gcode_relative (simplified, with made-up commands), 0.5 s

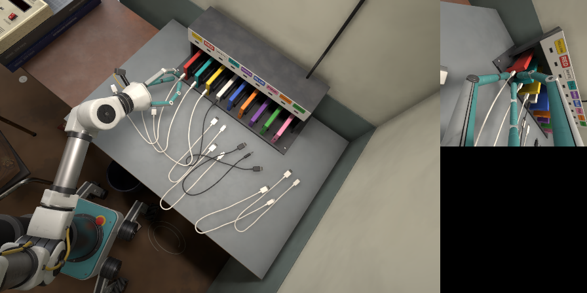R 602 -229 65, 82 -33 -46, -9 -88 47, 19, tips 0 -16 199, 13 7 199, -14 9 199. Base. Camera 180 -464 841, 32 3 -95, 33 -94 8

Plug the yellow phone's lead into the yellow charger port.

G91 G1 X-51.3 Y5.4 Z13.9 A5.5 B5.7 C12.7 S20.2
M100 (index) 0.9 0.8 0.1
